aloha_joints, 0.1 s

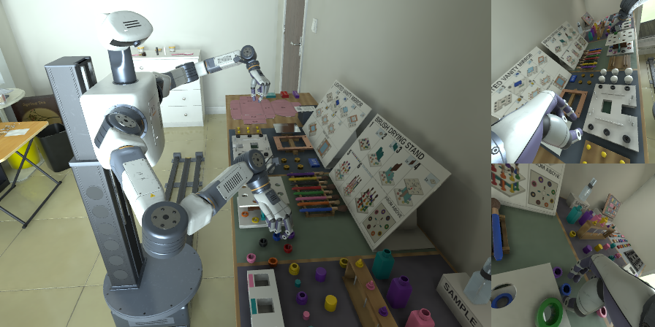R joints 55 60 -64 118 -144 101 -81, 513 -333 40, 0 0 -100, 65 -76 0, 33, tips 15 23 124, 24 71 126, 7 71 125, -9 41 66, -21 39 60. L joints 76 72 -59 82 114 -83 -33, 526 407 200, -15 -14 -98, -67 74 0, 8, tips 15 -30 125, 16 -63 125, 6 -44 75, -10 -40 66, -22 -39 59. Torso joints 579. Base. Camera 370 -1020 680, 6 86 -51, 100 -7 -1
[1.324, 1.262, -1.037, 1.436, 1.996, -1.446, -0.581, 0.09, 0.015, -0.030, 0.125, 0.016, -0.063, 0.125, 0.006, -0.044, 0.075, -0.010, -0.040, 0.066, -0.022, -0.039, 0.059, 0.966, 1.042, -1.118, 2.057, -2.509, 1.759, -1.421, 0.35, 0.015, 0.023, 0.124, 0.024, 0.071, 0.126, 0.007, 0.071, 0.125, -0.009, 0.041, 0.066, -0.021, 0.039, 0.060, 0.579, 0.000, 0.000, 0.000]

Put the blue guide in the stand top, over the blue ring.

[1.324, 1.262, -1.037, 1.436, 1.997, -1.446, -0.581, 0.09, 0.015, -0.030, 0.125, 0.015, -0.064, 0.126, 0.006, -0.044, 0.075, -0.010, -0.040, 0.066, -0.021, -0.039, 0.058, 0.945, 1.039, -1.132, 2.044, -2.532, 1.733, -1.410, 0.23, 0.015, 0.028, 0.124, 0.024, 0.064, 0.126, 0.007, 0.066, 0.125, -0.009, 0.041, 0.066, -0.021, 0.039, 0.060, 0.579, 0.000, 0.000, 0.000]
